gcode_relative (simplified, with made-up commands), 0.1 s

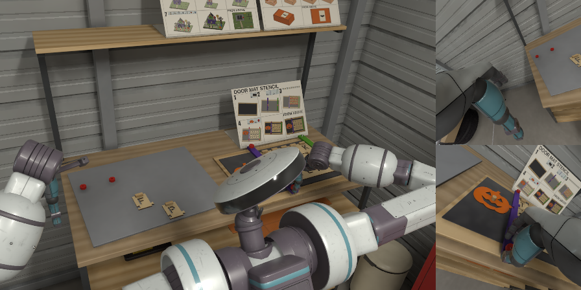R 532 -450 50, 0 -1 -100, 99 -12 0, 35, tips 21 32 153, 29 86 155, 6 89 155. L 454 476 304, 0 1 -100, -97 -26 0, 119, tips 21 14 152, 30 -130 154, 6 -130 154. Base. Camera -449 439 1021, 75 -40 -53, -44 -90 6

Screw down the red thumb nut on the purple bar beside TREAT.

T1 G91 G1 X0.5 Y0.2 Z0.9 A0.1 B0.0 C6.9 S34.1
T1 M100 (middle) 0.0 -1.5 -0.2
